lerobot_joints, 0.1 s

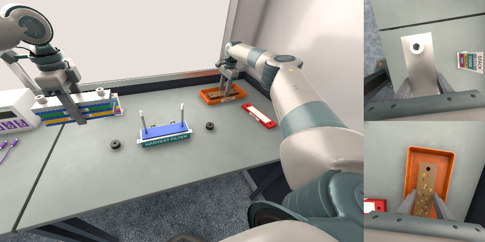R joints 93 47 -102 37 -80 86 -93, 717 -621 27, -1 1 -100, 99 -13 -1, 54. L joints 112 26 -98 94 109 -90 -35, 614 101 199, 0 0 -100, 98 -19 0, 59. Torso joints 589. Base. Head -26 43. Camera 133 -38 518, 65 -32 -69, -44 -90 0
{"right_j1.pos": 92.8, "right_j2.pos": 46.7, "right_j3.pos": -102.0, "right_j4.pos": 36.9, "right_j5.pos": -80.5, "right_j6.pos": 85.6, "right_j7.pos": -92.7, "right_grip.pos": 42, "left_j1.pos": 112.0, "left_j2.pos": 26.0, "left_j3.pos": -98.5, "left_j4.pos": 93.6, "left_j5.pos": 109.4, "left_j6.pos": -90.1, "left_j7.pos": -35.0, "left_grip.pos": 46, "t1.pos": 588.7, "forward.pos": 0.0, "left.pos": 0.0, "turn_left.pos": 0.0, "pan.pos": -26.2, "tilt.pos": 43.1}

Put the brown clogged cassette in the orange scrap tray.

{"right_j1.pos": 92.2, "right_j2.pos": 47.3, "right_j3.pos": -102.0, "right_j4.pos": 38.3, "right_j5.pos": -80.7, "right_j6.pos": 84.4, "right_j7.pos": -91.9, "right_grip.pos": 58, "left_j1.pos": 112.4, "left_j2.pos": 26.0, "left_j3.pos": -98.2, "left_j4.pos": 93.5, "left_j5.pos": 109.8, "left_j6.pos": -90.5, "left_j7.pos": -35.0, "left_grip.pos": 38, "t1.pos": 589.4, "forward.pos": 0.0, "left.pos": 0.1, "turn_left.pos": 0.0, "pan.pos": -26.1, "tilt.pos": 43.1}
